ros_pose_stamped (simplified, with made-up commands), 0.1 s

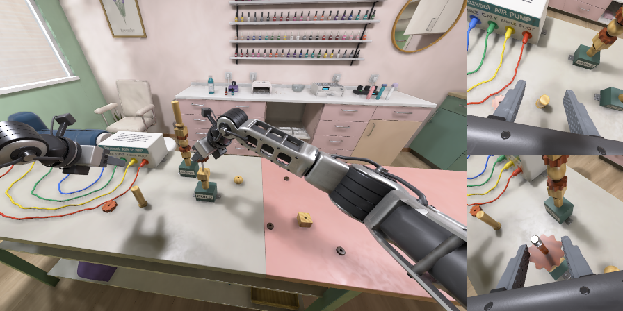R 549 170 214, 35 57 -74, 85 -53 0, 46. L 461 430 225, 67 3 -74, 5 -100 0, 54. Base. Head 6 36. Camera 127 10 524, 81 9 -58, 11 -99 0
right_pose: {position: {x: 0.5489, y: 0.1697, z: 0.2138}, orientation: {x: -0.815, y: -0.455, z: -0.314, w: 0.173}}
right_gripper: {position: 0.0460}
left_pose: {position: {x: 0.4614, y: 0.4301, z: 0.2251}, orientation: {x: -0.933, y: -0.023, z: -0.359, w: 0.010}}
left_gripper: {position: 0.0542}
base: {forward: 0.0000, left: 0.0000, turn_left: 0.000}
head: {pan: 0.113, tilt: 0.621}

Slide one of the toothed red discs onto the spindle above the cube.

right_pose: {position: {x: 0.5489, y: 0.1697, z: 0.1728}, orientation: {x: -0.815, y: -0.455, z: -0.314, w: 0.173}}
right_gripper: {position: 0.0360}
